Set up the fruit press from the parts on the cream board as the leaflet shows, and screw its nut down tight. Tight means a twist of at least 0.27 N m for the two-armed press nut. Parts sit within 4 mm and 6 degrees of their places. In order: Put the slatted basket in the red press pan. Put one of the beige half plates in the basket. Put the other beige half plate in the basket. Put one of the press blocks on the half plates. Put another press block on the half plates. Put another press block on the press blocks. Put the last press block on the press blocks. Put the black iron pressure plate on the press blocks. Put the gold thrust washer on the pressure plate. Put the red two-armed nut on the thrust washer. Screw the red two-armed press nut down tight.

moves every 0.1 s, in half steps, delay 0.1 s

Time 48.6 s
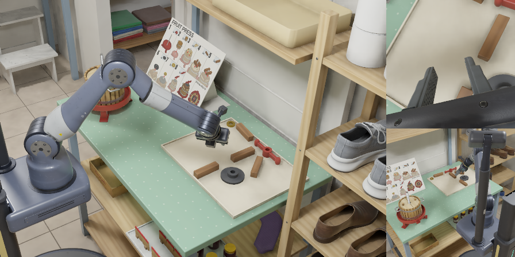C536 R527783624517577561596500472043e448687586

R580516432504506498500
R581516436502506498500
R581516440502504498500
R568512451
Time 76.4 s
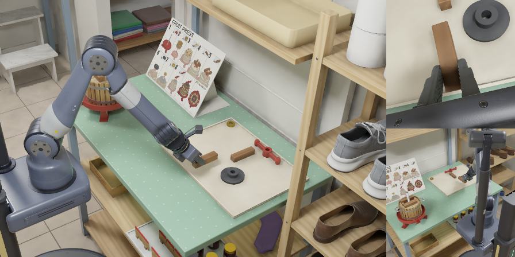C536 R510789610550579535557500418024e432673587

R453422561500502502500
R449432565500502502500
R442436570
R440442570
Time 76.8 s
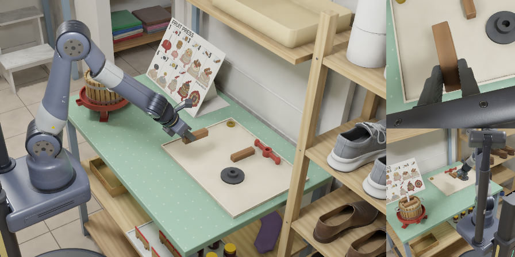C536 R500773623550580533556500417024e413664592

R438448572502502500500
R436454574
R432458575502502500500
R430464573
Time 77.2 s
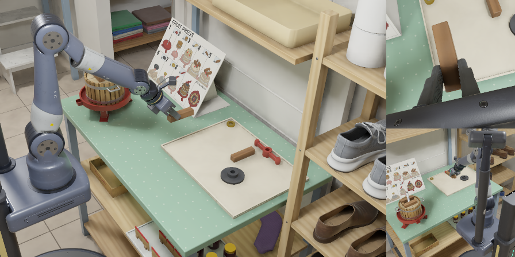C536 R486761639551580532555499416024e397660592

R426468574
R426474574504500500500
R424478574
R422482574
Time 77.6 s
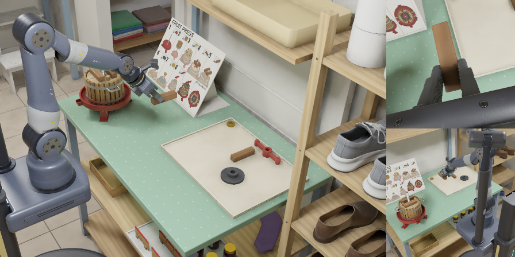C536 R470754654552579532554499416024e387659590

R420486574
R420490574
R418494572502502502500
R418498572
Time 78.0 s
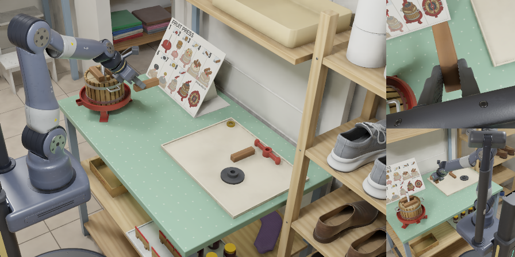C536 R453751671553579532554499416024e385659590

R416502571
R416504571
R416506569
R418506568
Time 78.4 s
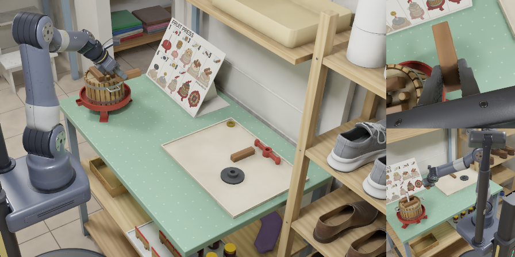C536 R434750686553578532553499415024e386660597

R420506568
R424506566
R440504554
R462500536
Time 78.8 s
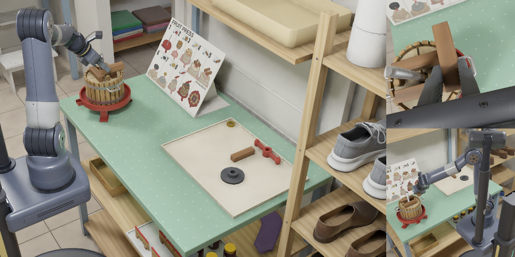C536 R416752702553578532553499415024e384662610

R482498518
hold
hold
hold
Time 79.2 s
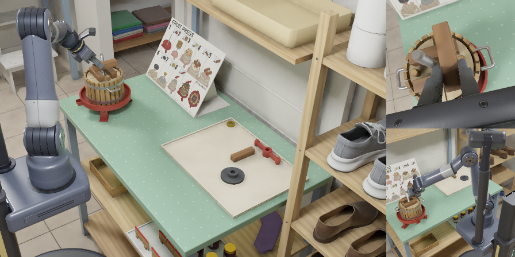C536 R411752707553579532553499415024e382664614

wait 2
R502498496
hold
R502498496
hold
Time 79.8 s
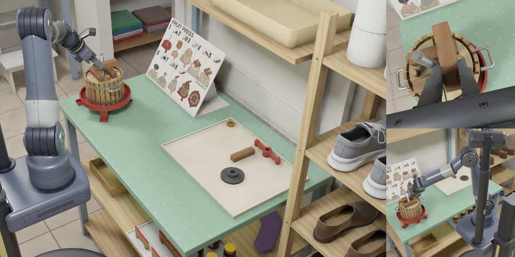C536 R411752707553579532553500415024e382663614

hold
R500508502
R499518506502498500500
R499522506
R500522502
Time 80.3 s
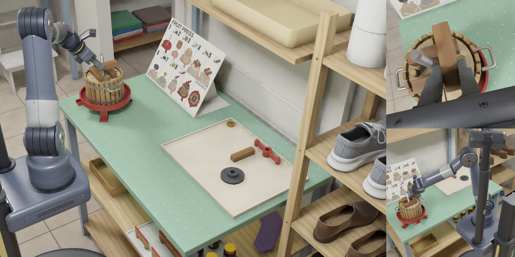C536 R411754708553578533553500415024e382664615

R500518500
R500514498
R500508496
hold
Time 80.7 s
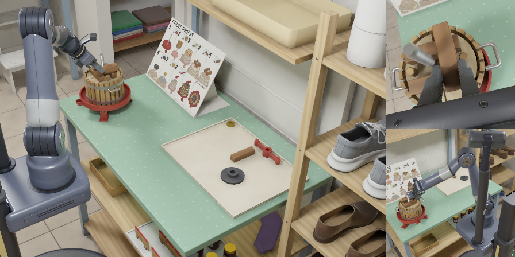C536 R411758708552578533554500416024e382665618

R500502498
hold
R500498498
hold
hold
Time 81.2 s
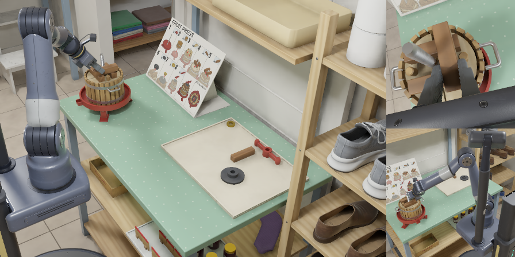C536 R411758708552578533554500416024e382665618

hold
R502500498500500500510
R502500498500500500508
hold
hold
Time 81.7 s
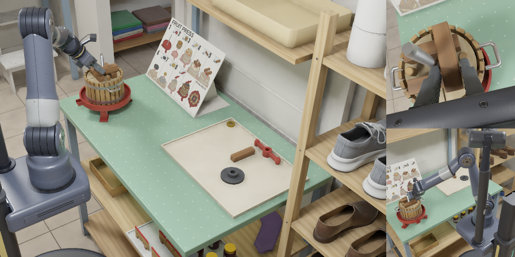C536 R411758708552578533554500416032e382665618

R500496496
R491486491
R480472484
R481460474
R494454463
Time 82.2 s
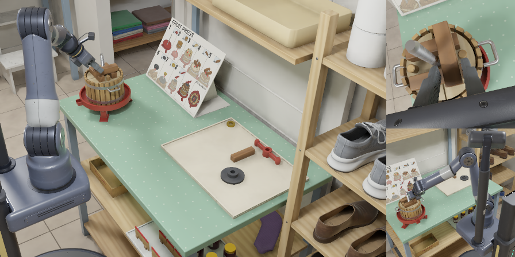C536 R409755707552578533554500416032e382664615

R522460448
R551470435
R574482431
R586494433
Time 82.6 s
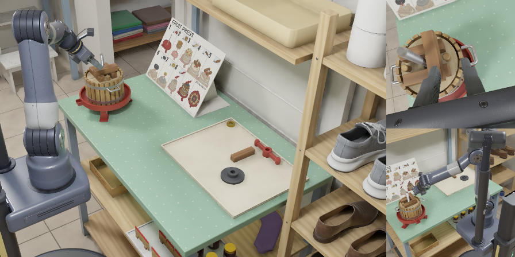C536 R413747696552578534554500416032e383660602

R589504435
R591510437
R591514439500502498500
R593518442500502498511
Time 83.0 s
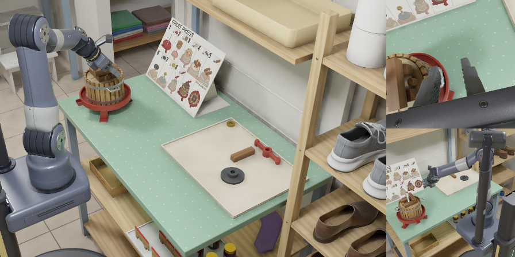C536 R435748681552579534554501416032e384659590

R595522444498500498500
R594524446
R592526448
R594530446
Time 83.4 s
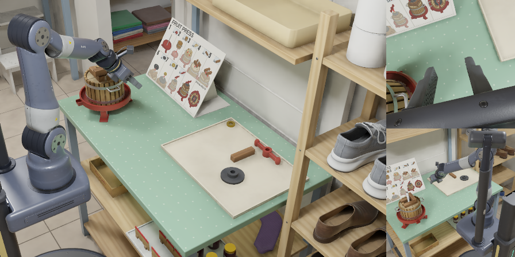C536 R452752670552579533554500416043e385659590

R594532446
R592534450
R594536450
R592538450498502498500
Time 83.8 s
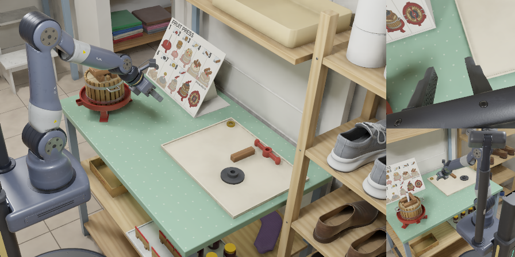C536 R472759659552579534554501416043e393660595

R592538450
R592540450
R592542452
R590544451
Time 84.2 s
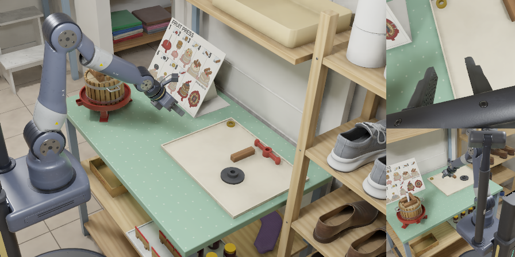C536 R492768649552579533553500415043e408664599

R590544451498500500500
R588544453
R588544453
R586542453
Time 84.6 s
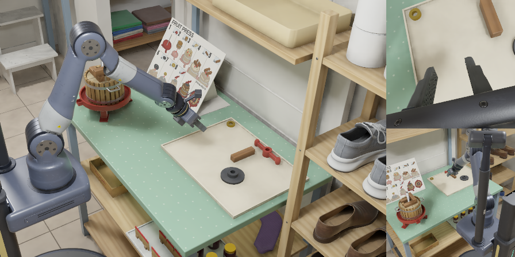C536 R512778638552579533554500416043e426671600

R588540453
R585536455
R569528461
R547516471
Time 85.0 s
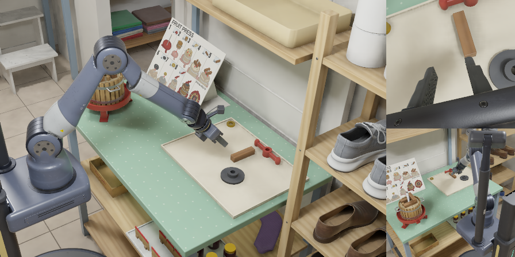C536 R532787629552579533554500416043e442681597

R526506483
R509500495
hold
hold
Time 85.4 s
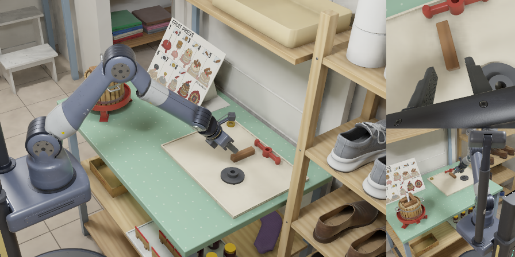C536 R539789625552579533554500416043e447686595

hold
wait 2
R496498502
hold
hold
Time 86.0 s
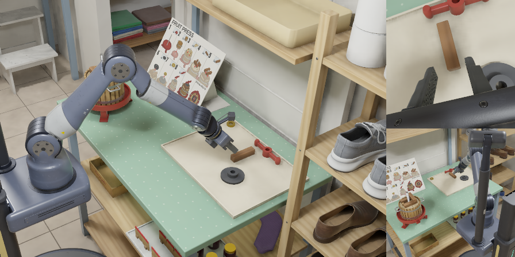C536 R539789625552579533554500416043e446686595

hold
R507518507
R517538514
R524546517498500502500
